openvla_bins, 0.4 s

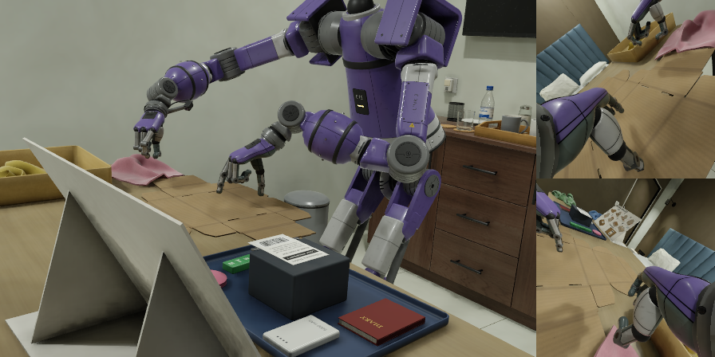R -312 -49 1503, -4 100 2, -16 1 -99, 27, tips 16 18 106, 16 76 108, 6 44 74, -10 40 66. L -69 29 1400, -13 97 22, 96 6 29, 62, tips 15 5 124, 15 -100 125, 6 -43 75, -10 -40 66. Base. Camera 417, 4 -97 -25

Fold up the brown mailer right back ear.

127 114 163 151 176 135 73 128 128 128 128 128 128 128 128 128 128 128 128 128 128 128 128 128 128 164 128 128 128 128 128 128 128 128 128 128 128 128 128 128 128
